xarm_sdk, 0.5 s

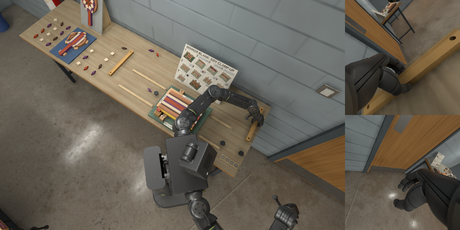R 523 -289 231, -1 0 -100, 100 0 -1, 27, tips 12 20 104, 20 59 105, 5 59 105, -8 34 56, -18 33 50. L 639 246 19, 0 -1 -100, -77 64 0, 25, tips 13 -21 104, 20 -59 105, 5 -59 105, -8 -34 52, -17 -33 47. Base. Camera -36 -151 1355, 6 39 -92, 99 -17 0
right.set_servo_cartesian([523.2, -289.4, 231.0, -179.6, -0.1, 90.0])
right.set_gripper_position(282)
right.move_thumb(12.5, 19.7, 103.9)
right.move_index(20.0, 58.8, 105.5)
right.move_middle(5.0, 59.2, 105.2)
right.move_ring(-8.1, 34.1, 55.8)
right.move_little(-17.8, 32.5, 49.8)
left.set_servo_cartesian([638.7, 246.5, 18.7, -179.8, -0.2, -130.0])
left.set_gripper_position(262)
left.move_thumb(12.9, -21.4, 104.1)
left.move_index(19.5, -58.9, 105.1)
left.move_middle(5.1, -58.9, 104.7)
left.move_ring(-8.2, -33.6, 51.8)
left.move_little(-17.3, -33.0, 46.7)
base.move(0.0, 0.0, 0.0)

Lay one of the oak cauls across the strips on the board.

right.set_servo_cartesian([523.1, -289.5, 231.0, -179.6, -0.1, 90.0])
right.set_gripper_position(279)
right.move_thumb(12.6, 19.8, 104.0)
right.move_ring(-8.1, 34.2, 55.9)
right.move_little(-17.6, 32.5, 49.8)
left.set_servo_cartesian([630.6, 238.4, 57.3, -179.9, -0.3, -132.5])
left.set_gripper_position(106)
left.move_thumb(14.9, -40.5, 98.2)
left.move_index(18.7, -49.2, 102.9)
left.move_middle(4.9, -49.3, 101.6)
left.move_ring(-8.1, -34.0, 48.6)
left.move_little(-17.4, -33.1, 44.0)
